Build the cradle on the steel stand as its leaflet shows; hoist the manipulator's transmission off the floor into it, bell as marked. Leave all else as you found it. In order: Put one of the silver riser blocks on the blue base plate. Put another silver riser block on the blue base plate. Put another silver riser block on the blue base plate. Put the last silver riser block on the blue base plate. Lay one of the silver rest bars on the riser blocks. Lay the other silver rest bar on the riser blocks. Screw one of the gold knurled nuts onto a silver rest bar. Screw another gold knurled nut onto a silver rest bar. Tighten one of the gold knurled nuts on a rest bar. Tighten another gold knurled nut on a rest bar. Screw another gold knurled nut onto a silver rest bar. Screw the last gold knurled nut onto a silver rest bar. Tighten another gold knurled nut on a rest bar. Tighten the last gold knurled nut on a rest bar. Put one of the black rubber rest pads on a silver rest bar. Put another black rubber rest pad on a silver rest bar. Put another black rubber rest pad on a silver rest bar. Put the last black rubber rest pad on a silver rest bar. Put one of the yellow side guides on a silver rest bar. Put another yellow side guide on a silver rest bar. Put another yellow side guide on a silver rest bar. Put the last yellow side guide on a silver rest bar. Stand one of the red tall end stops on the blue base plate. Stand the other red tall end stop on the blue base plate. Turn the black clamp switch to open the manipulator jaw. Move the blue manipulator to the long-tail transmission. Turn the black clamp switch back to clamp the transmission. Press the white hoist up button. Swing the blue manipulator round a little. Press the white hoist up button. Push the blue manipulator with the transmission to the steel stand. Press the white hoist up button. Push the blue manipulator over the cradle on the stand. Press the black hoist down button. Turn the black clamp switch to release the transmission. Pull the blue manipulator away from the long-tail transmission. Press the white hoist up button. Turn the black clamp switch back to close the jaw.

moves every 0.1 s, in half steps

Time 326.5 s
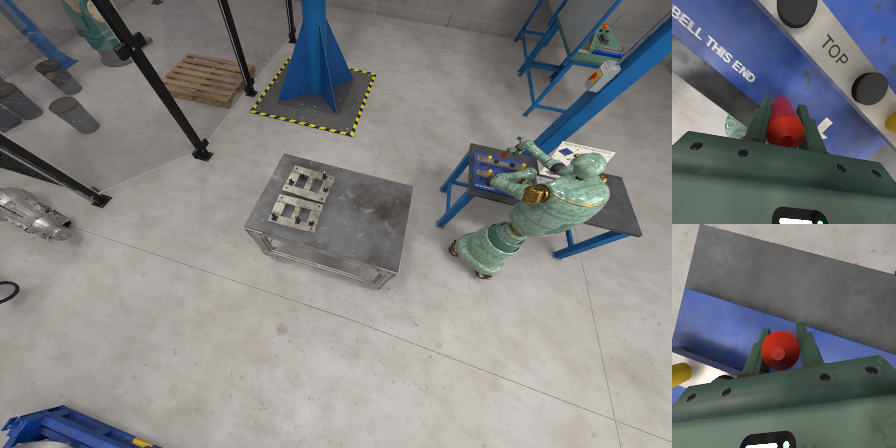C563 R906878636489588547598500522031e951833549 L879880544495597524598500522031e811836518

hold
hold
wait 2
R498496499 L498498499
hold
R498498499 L498498499
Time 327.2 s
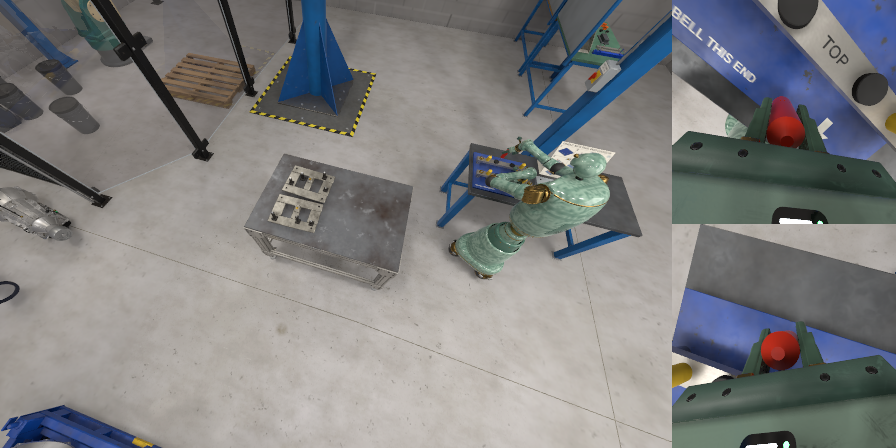C563 R905878636489588547598500522031e951833549 L878880544495597524598500522031e811836518

hold
hold
R501500498 L503502499
R501504498 L503504497502500501500
R503508499 L503508497
R501512498 L501512498
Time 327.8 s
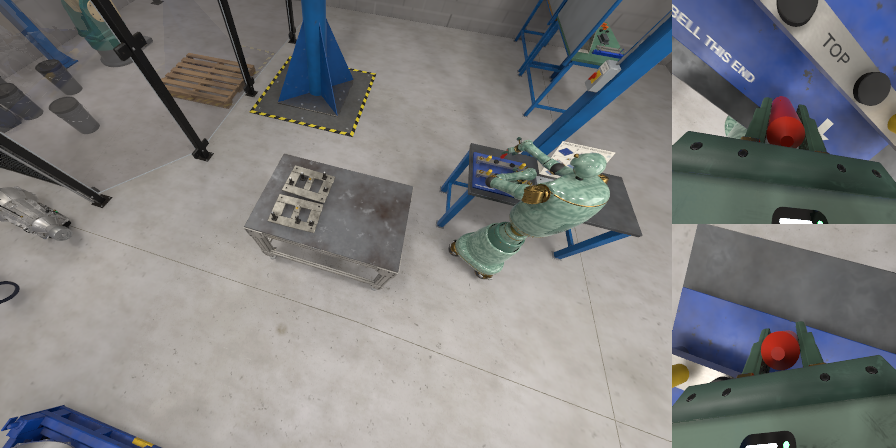C563 R906880636489588547598500522031e950833548 L879881544494597525598500522031e811837517

R499514497 L498514499
R498512499 L498512499
R500506500 L501506498
hold
R501498498
hold
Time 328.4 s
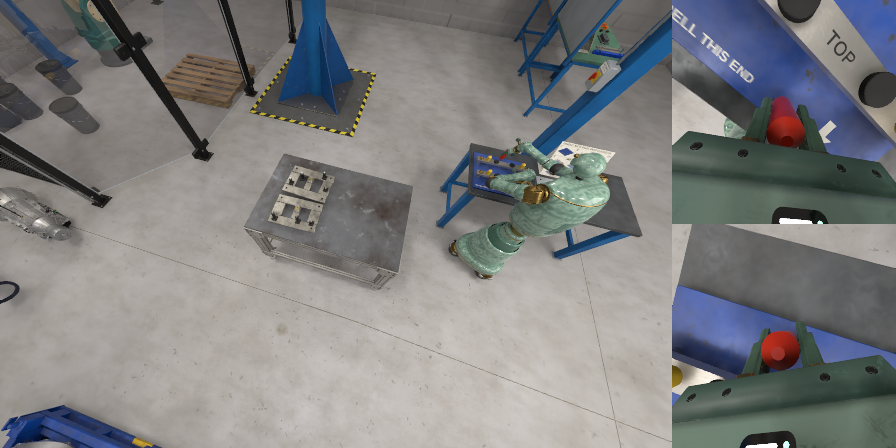C563 R906882636489588547598500522031e950834548 L879884544494597525598500522031e811838516

R501500498 L501502498
R500514500 L500516500
R500528500 L500528500
R501526498 L500526500
R501516498502500501521 L501516498500500500521
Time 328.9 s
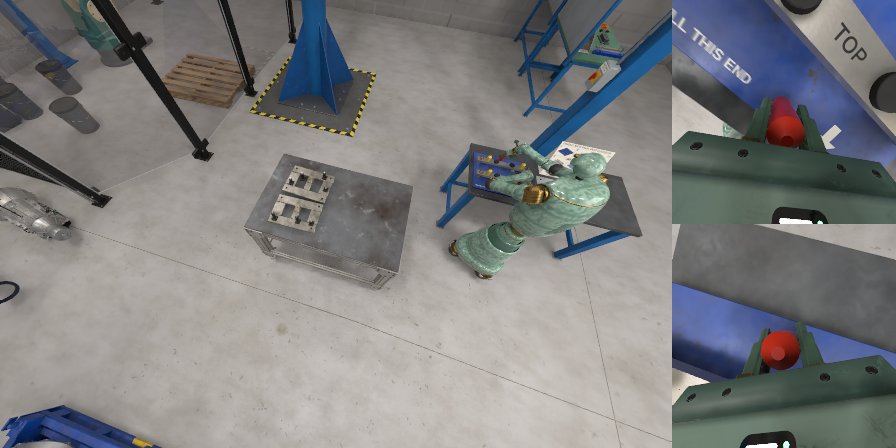C563 R906888636489588547598500522037e949835548 L879889544494597525598500522031e812841514

L501508498
R500502500
R500500500
R498490499 L498490499
R501450498 L500452500
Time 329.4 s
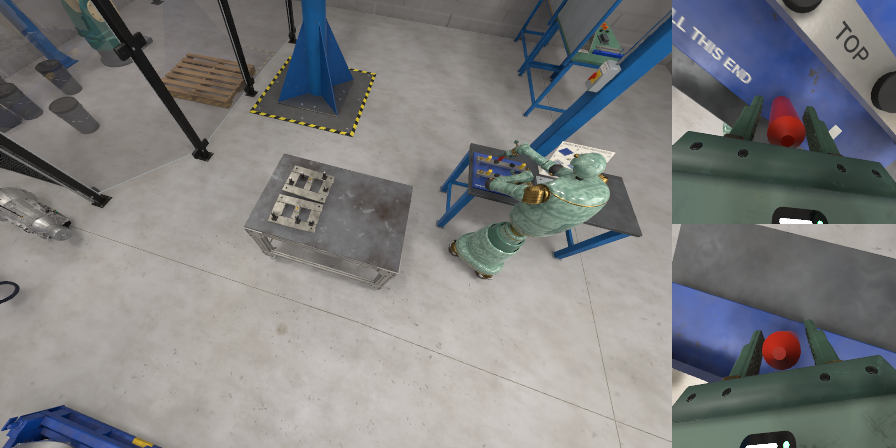C563 R905886635489587547598500522052e949835547 L879888544494597525597500522052e812841514

R501408498 L500414500
R500390500 L501396498
R501390498e511464520 L499394497e500424548
R505392489e518466518 L492394499
R510400472498500499503 L480400500499500502503e476390542
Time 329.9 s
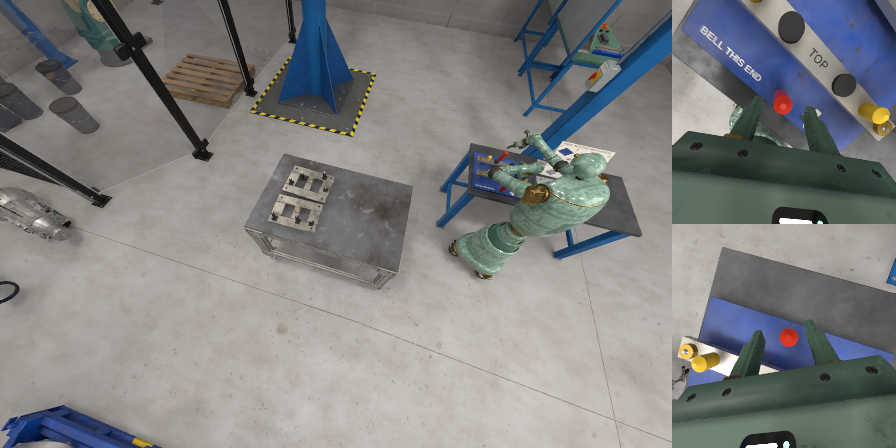C563 R906857634489587548598501522052e954828551 L878860544495597525598500522052e810823525

R518424440496500498500 L449420503502500501500
R525454413494500498500 L419446503504500502500
R531480400494500498500 L401472504506500502500e411482469
R532498396493500497500 L396492504506500502500e407508453
R535506391492500499500 L394500506506500502500e406518439
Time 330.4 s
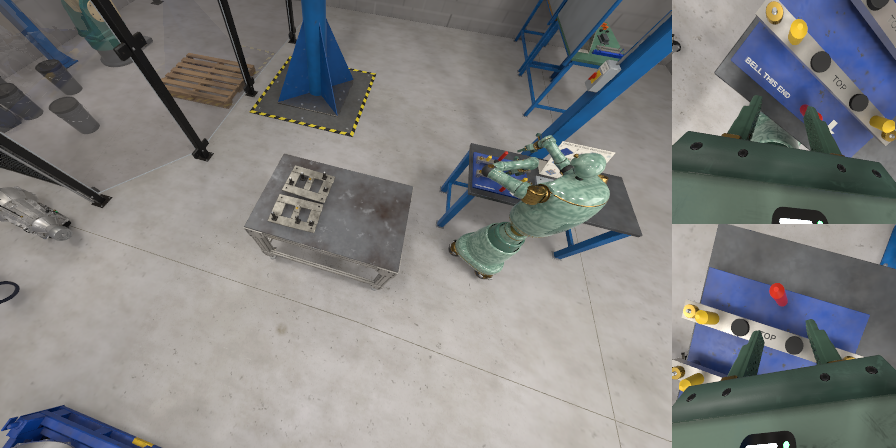C563 R914849609490589545598500522055e969832546 L854850545494595530598499522055e789811521

R535506391492500499500 L392502505506498502500e413520429
R534506393492500499500 L392502505505498504500e418522420
R532506392492500499500 L392504505505500504500
R533508390493500497500 L392504505507500503500
R532508398493500497500 L392502505507500503500
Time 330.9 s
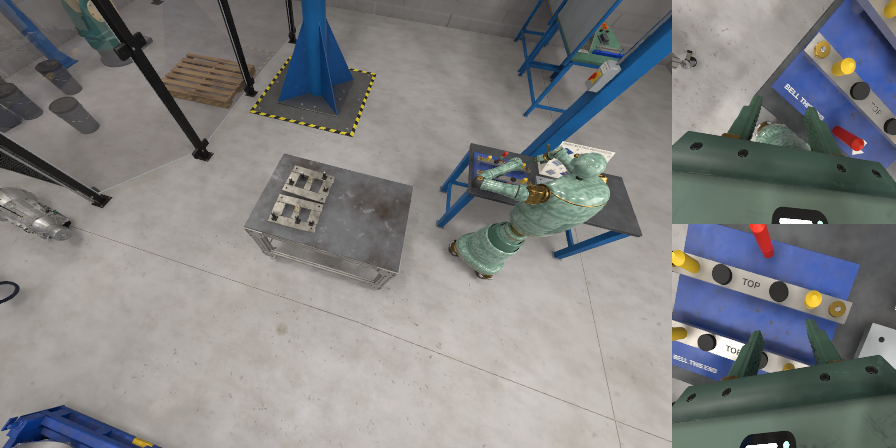C563 R923850580491591541598500522055e988830535 L824851547492593535598500522055e767816498

R521504435 L392502505506500502500
R507502477 L400502506506500502500
L438502504e477500447
L480500500
hold
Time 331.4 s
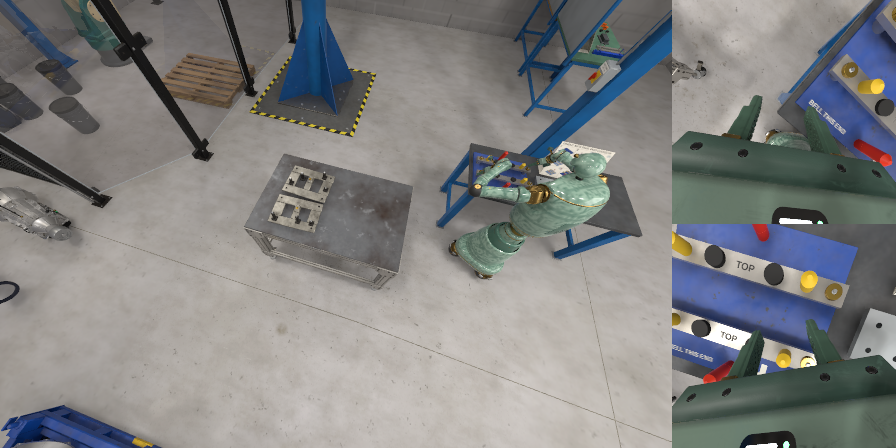C563 R925851574492592539598500522055e993828532 L807851548492592538598500521055e758816481

hold
L501500498502500501500
hold
B499501501
B496503503
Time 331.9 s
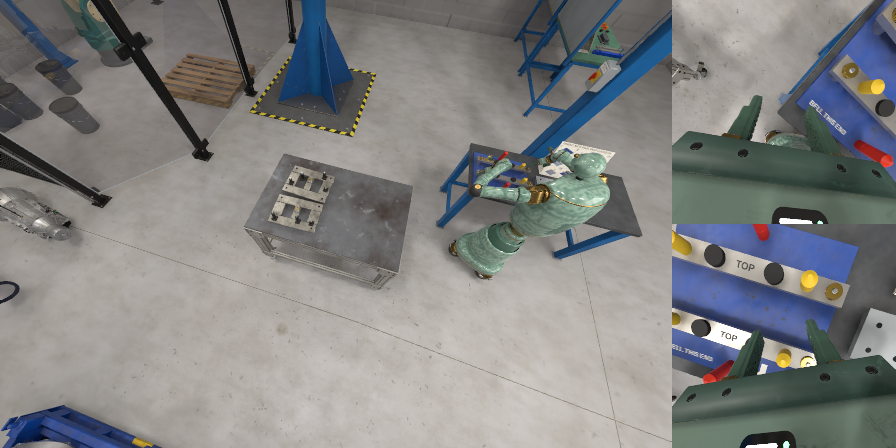C563 R924851574492592539598500522055e993828532 L807851547491592539598500522055e758816480

B492506505
B488509508
B484512512
B479515515
B476518517
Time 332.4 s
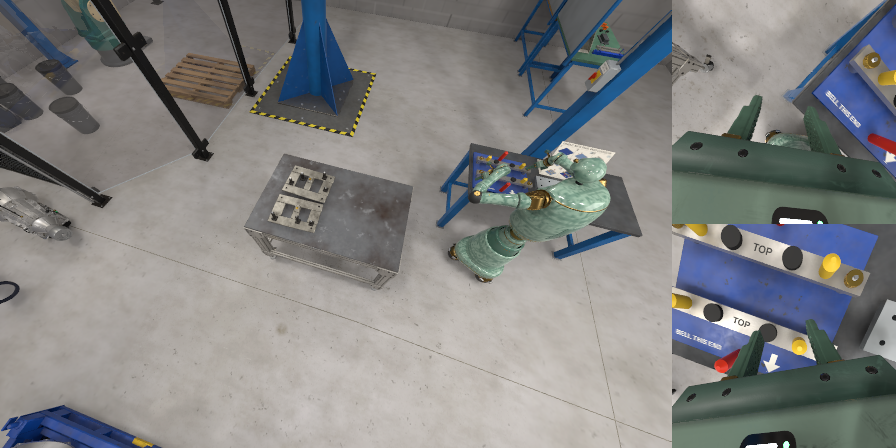C563 R914851565490592538597500526055e986828527 L798851533490592538597500526055e753816466

B472520519
B468523522
B466525524
B462527526
B459528528
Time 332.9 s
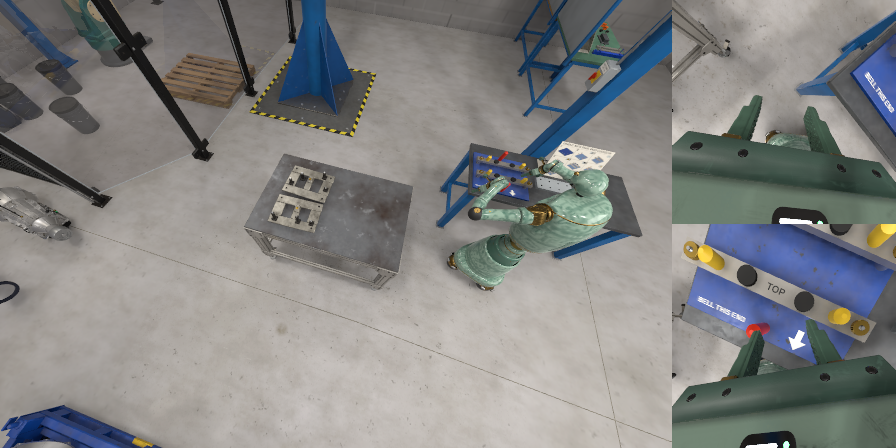C563 R895851545486592537594500535055e970828515 L782851502486592537594500535055e744816433

B457530530
B456531531
B454533532
B453533533
B453533533
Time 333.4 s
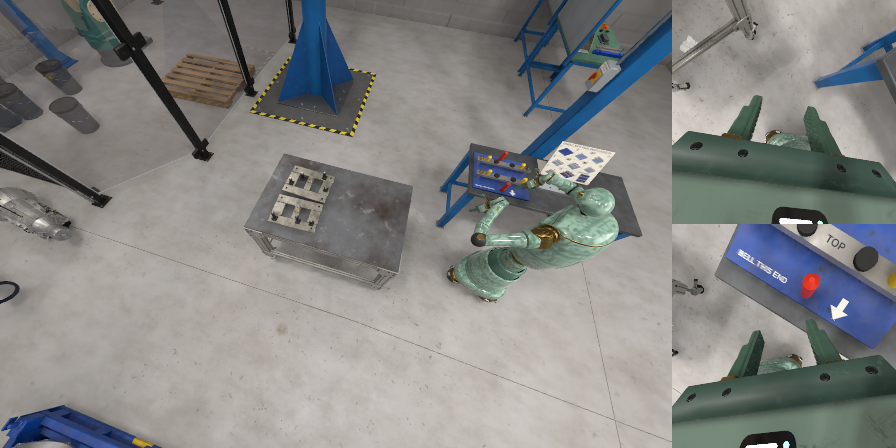C563 R872851516482592535589500546055e951828495 L766851459482592535589500546055e736816387

B451534533
B452534533
B453533533
B454532532
B456531530
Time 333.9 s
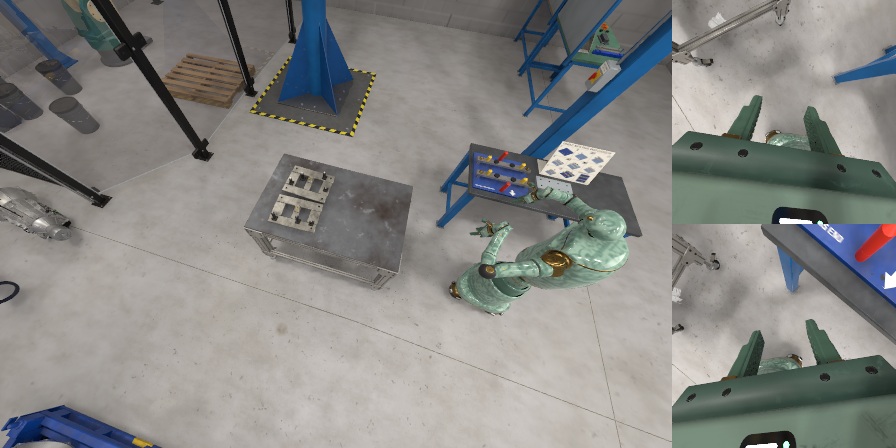C563 R853851483478592533582500557055e934828472 L755851413477592533582500557055e734816338

B456531530
B459529528
B462528527
B465525525
B467523523
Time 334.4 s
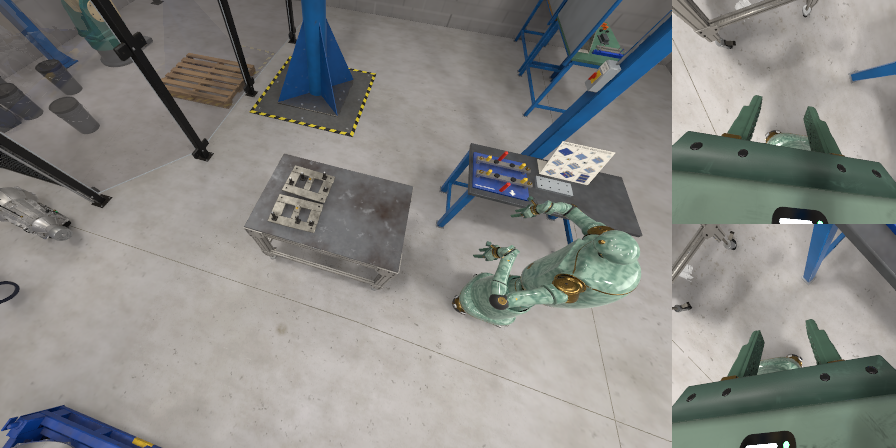C563 R840851454474592530576499565055e921828451 L750851374474592530576500565055e738816296

B471521520
B474518518
B478516516
B483513512
B487510509
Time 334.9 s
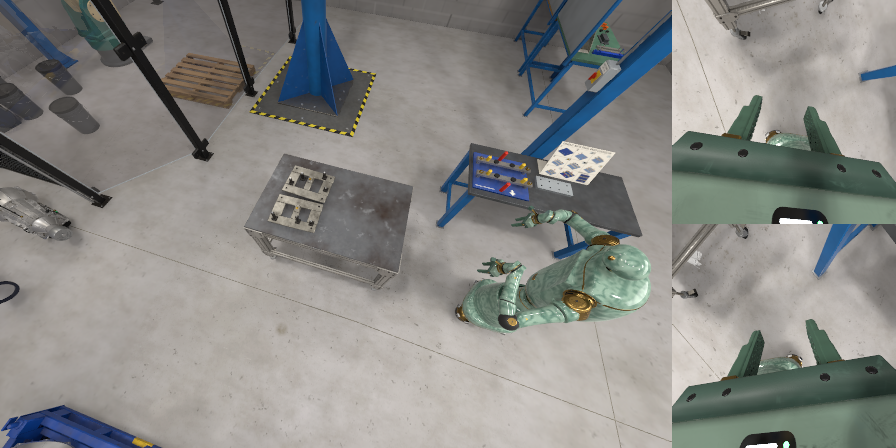C563 R835850436472592529572499570055e915828438 L749851352472592529572500570055e742816271

B490507507
B494504504
B499502501
B502503501
B503507502
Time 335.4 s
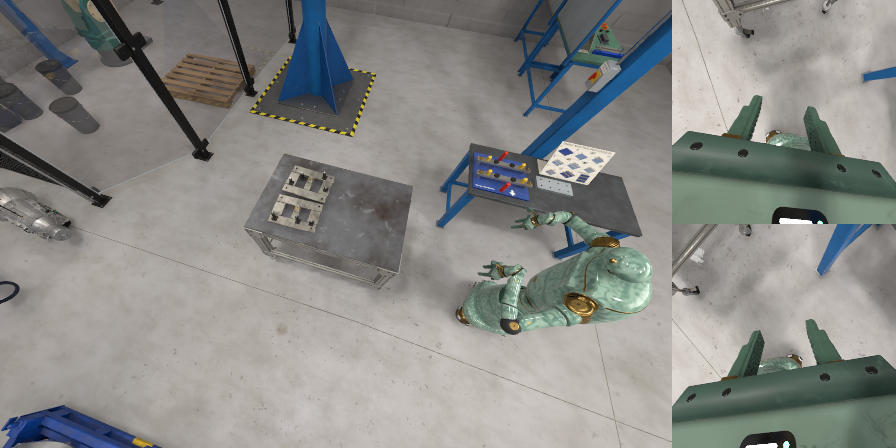C563 R833851433472592528571500571055e913828435 L748851348472592528571500571055e742816265

B505511503
B507516505
B508520507
B509523508
B511527509
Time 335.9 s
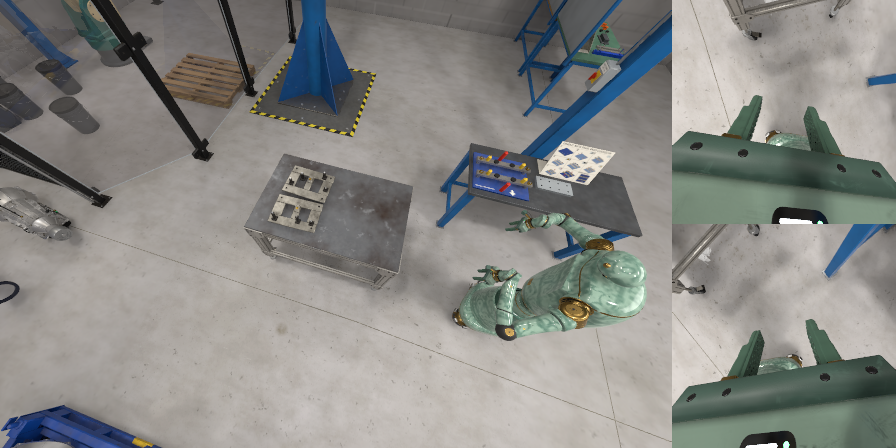C563 R819851428471592528569500572055e901828431 L737851340471592527569500572055e734816258

B513531510
B515535511
B516539513
B516541514
B518545515
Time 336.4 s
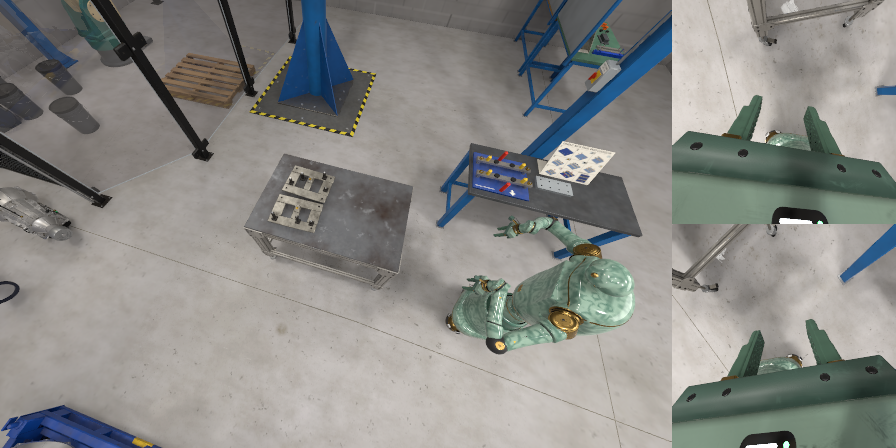C563 R793851416470592526565500576055e875828424 L715851324470592526565500576055e717816243

B520549516
B520550516
B521553517
B522557519
B523558520
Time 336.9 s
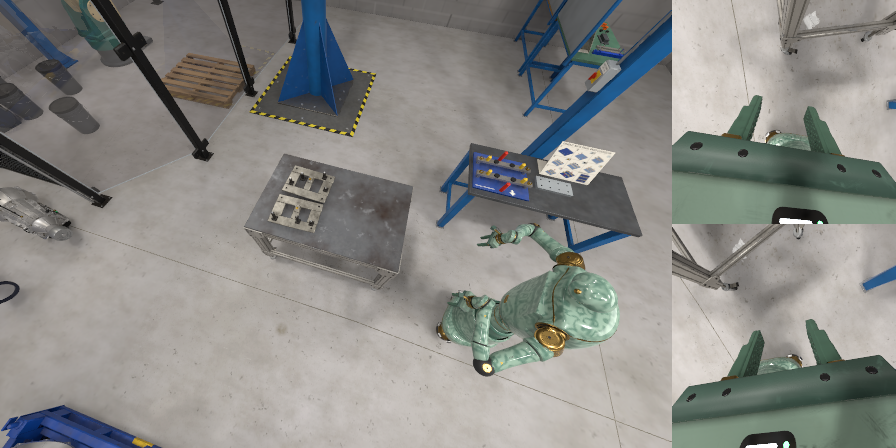C563 R756851397468592524560500580055e840828411 L685851300468592524560500580055e693816220

B524560520
B525562520
B525564521
B526565521
B526566521
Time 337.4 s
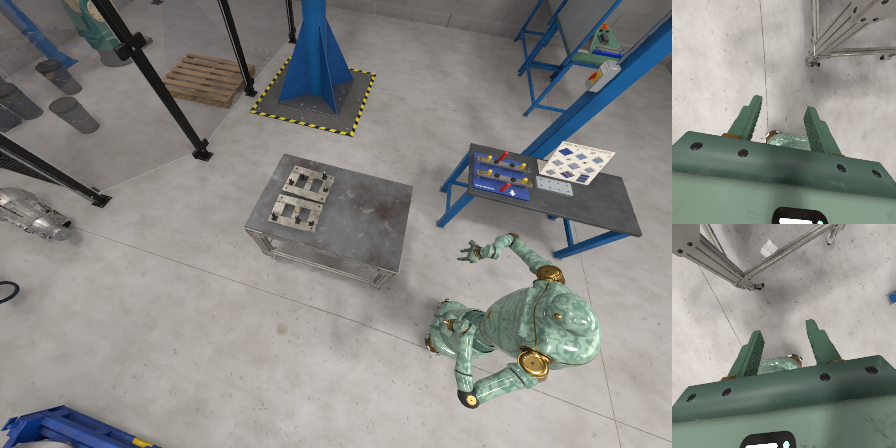C563 R715851371467592522553500585055e797828392 L651851269466592521554500584055e666816190

B526567522
B527568523
B527568522
B527569522
B527568523
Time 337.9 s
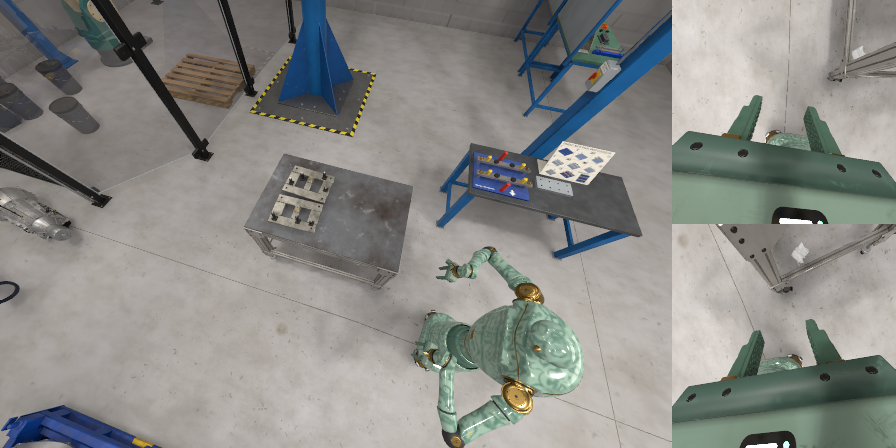C563 R673851340465592519546500589055e753828368 L618851233465592518546500589055e641816155

B526567522
B527568522
B526565522
B525565521
B525564521
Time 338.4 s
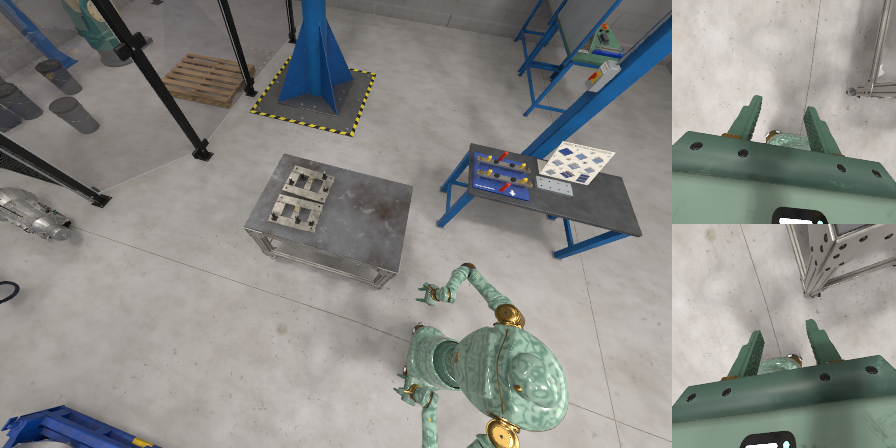C563 R635851306463592515538500592055e712828341 L590851195463592515538500592055e618816120

B525562521
B524561520
B523558519
B522555518
B521553517
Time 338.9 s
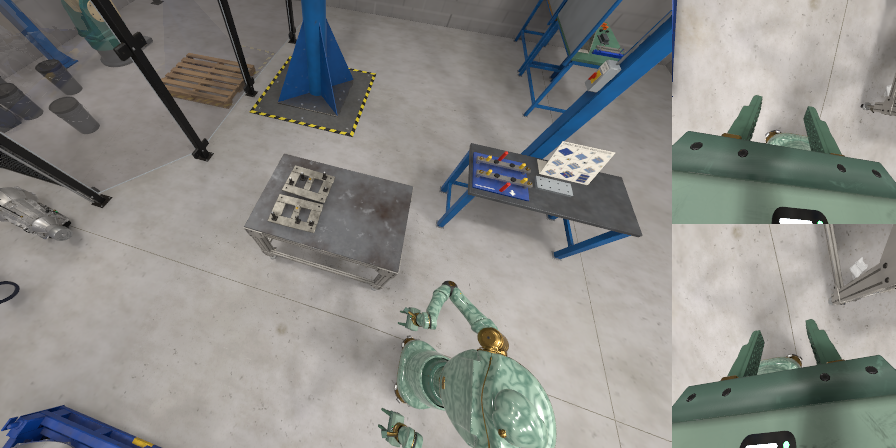C563 R604851274462592513531500595055e678828314 L568851159462592512531500595055e601816086

B520551517
B519548516
B518544514
B517542513
B515538513
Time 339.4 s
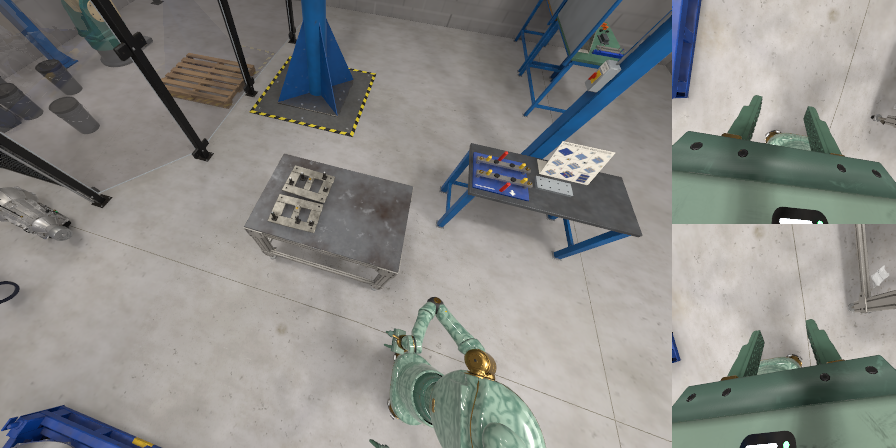C563 R582851247462592511526500597055e652828291 L552851130462592510526500597055e589816058

B514534512
B513531510
B511528509
B509523508
B508519506
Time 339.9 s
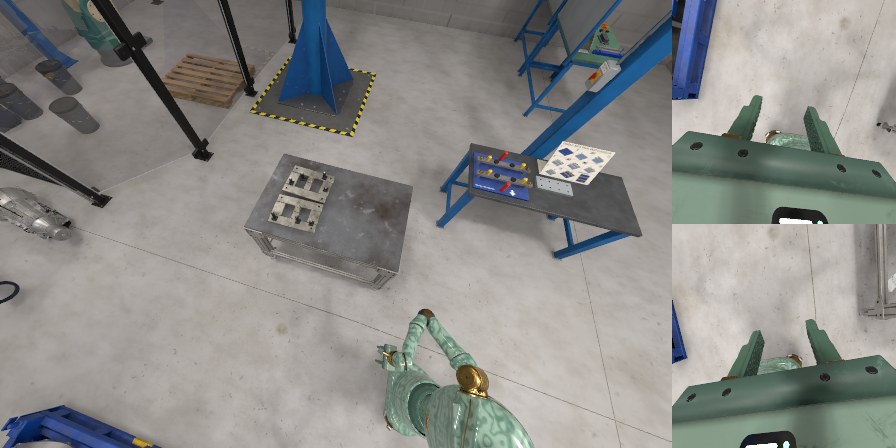C563 R569851230461592509522499598055e637828275 L543851112461592509522500598055e583816040

B507515505
B505512504
B503508502
hold
hold
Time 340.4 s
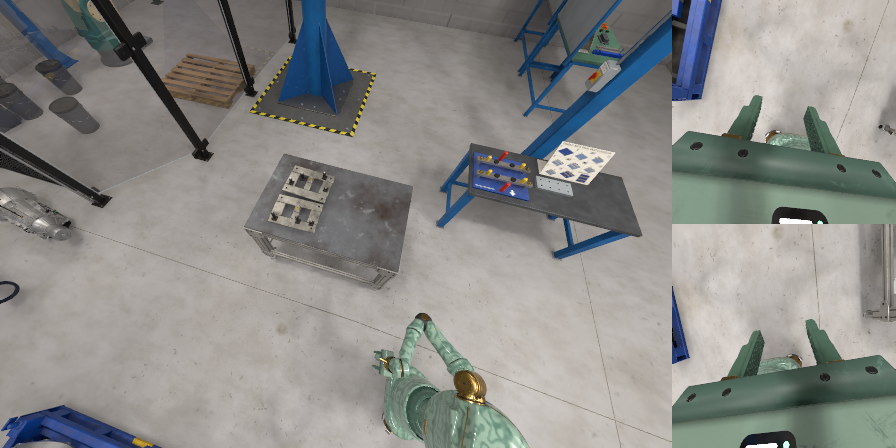C563 R565851225461592509521500598055e632828270 L541851107461592508521500598055e581816034

B501500500
hold
B502499500
B503499500
B503500500
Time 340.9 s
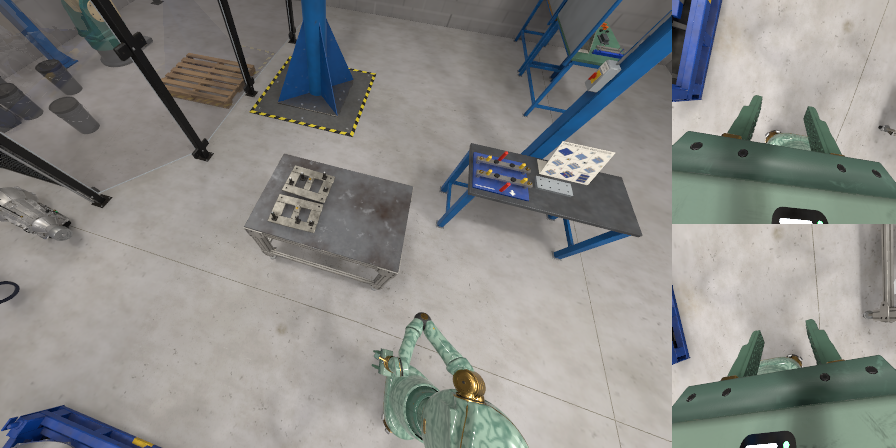C563 R564851226461592509521500598055e631828270 L540851108461592508521500598055e580816035

B503500500
B504500500
B505500500
B505499500
B506499500
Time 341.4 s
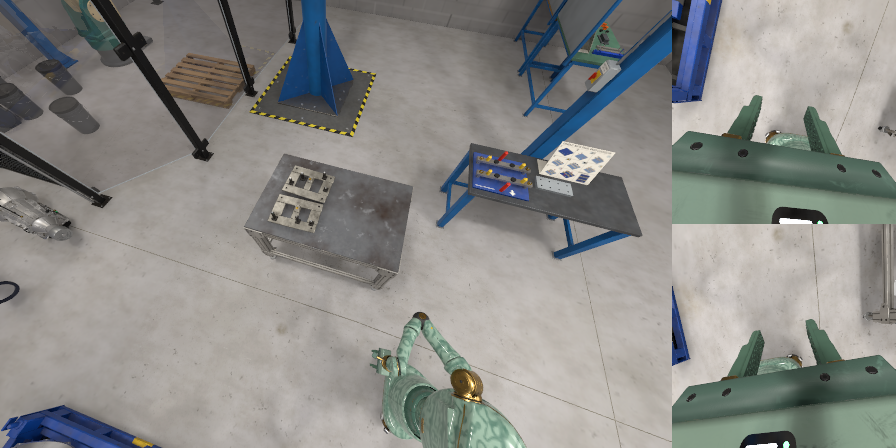C563 R562851226461592509521500598055e629828271 L537851108461592508521500598055e578816035

B507500499
B507500499
B507500500
B508499500
B509499500
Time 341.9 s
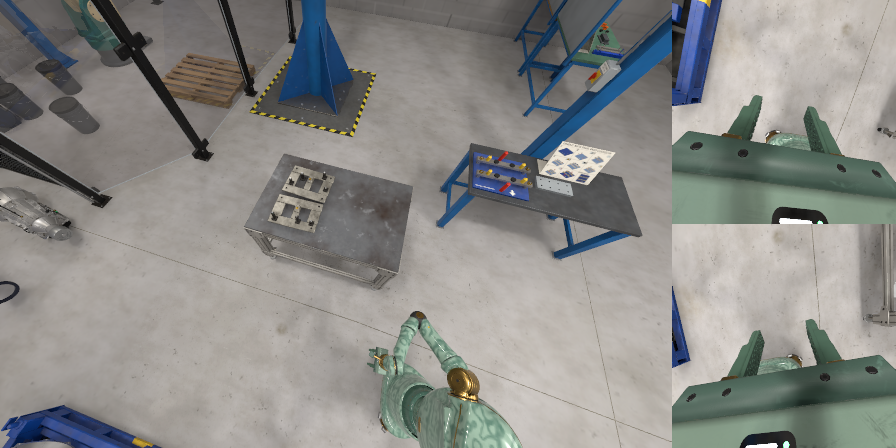C563 R558851227461592509521500598055e625828272 L533851110461592508521500598055e573816037

B510500500
B510500499
B510499499
B511499500
B512499500
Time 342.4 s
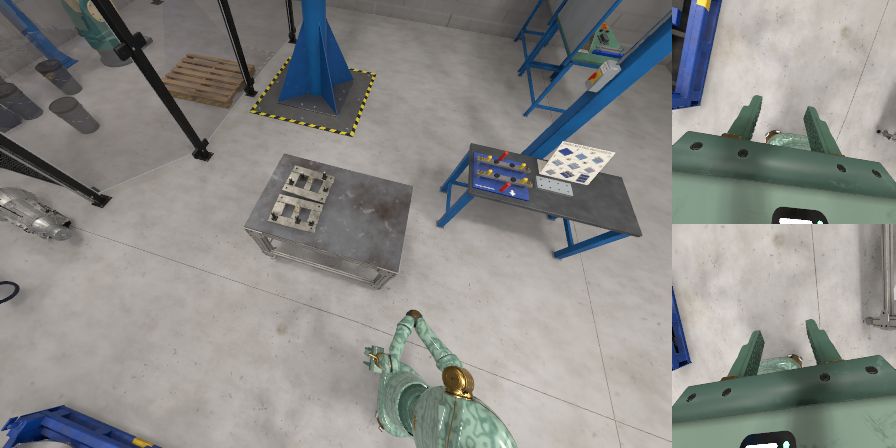C563 R552851229461592509521500598055e620828273 L528851111461592508521500598055e568816038

B512499499
B513500499
B513500500
B513499500
B514499499
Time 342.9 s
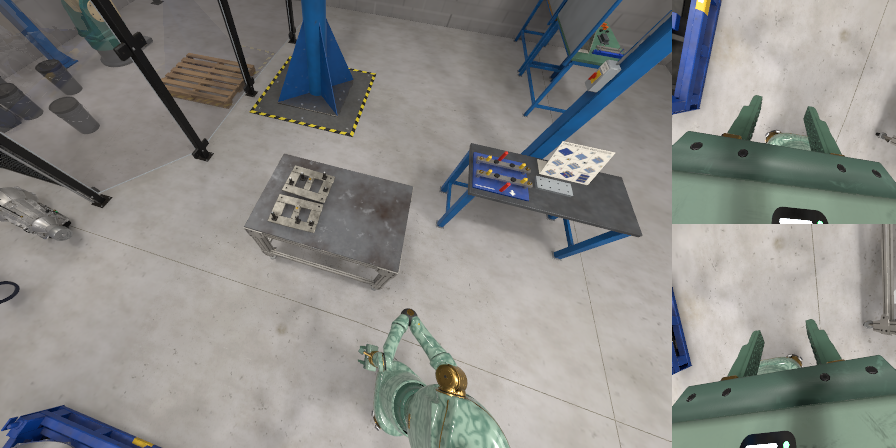C563 R546851231461592509522500598055e613828275 L520851113461592508522500598055e561816040

B515499499
B515499499
B516499499
B517499500
B517499500
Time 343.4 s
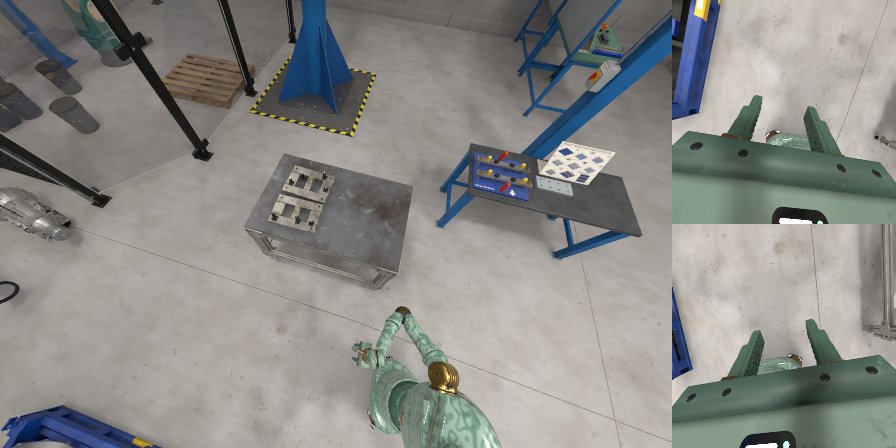C563 R537851234461592509522500598055e605828278 L512851116461592509522500598055e552816043

B517499499
B517499499
B518499499
B519499499
B519499499
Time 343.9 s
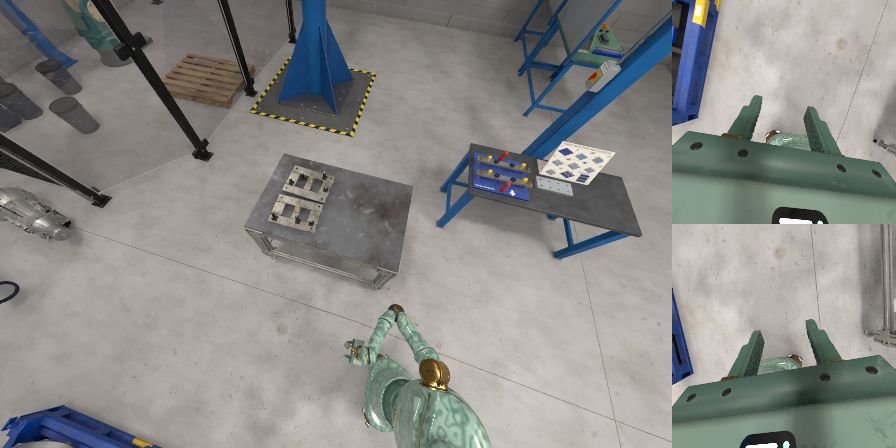C563 R528851237461592509522500598055e596828280 L502851119461592509522500597055e542816046

B520499499
B520499499
B520499500
B521499500
B522499499
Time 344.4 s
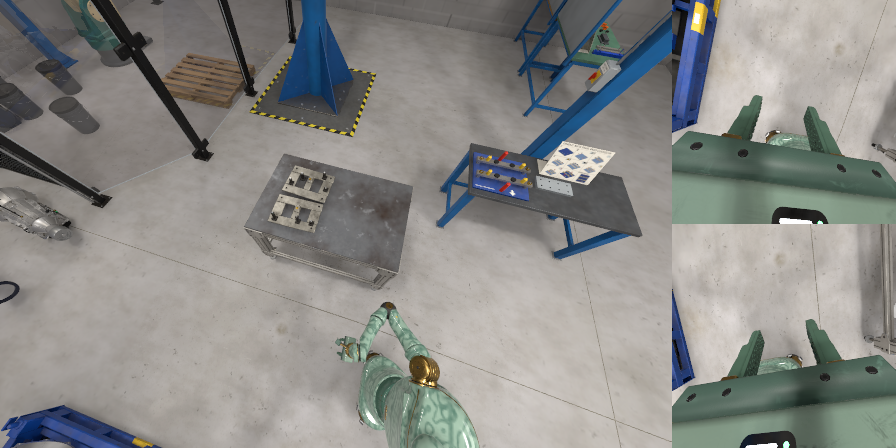C563 R517851240461592509522500597055e585828284 L491851123461592509523500597055e531816049

B522499499
B522499499
B523498499
B523498499
B523499499
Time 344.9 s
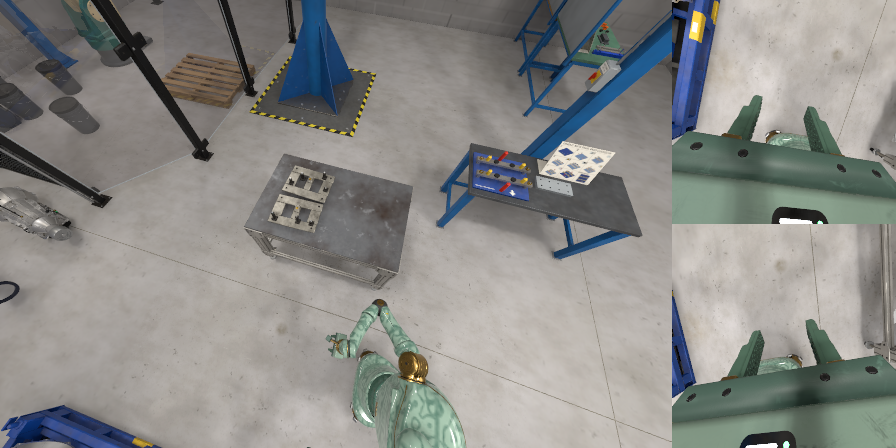C563 R505851244461592509523500597055e573828287 L478851127461592509523500597055e518816053

B524499499
B524499499
B524499499
B525498499
B526498499
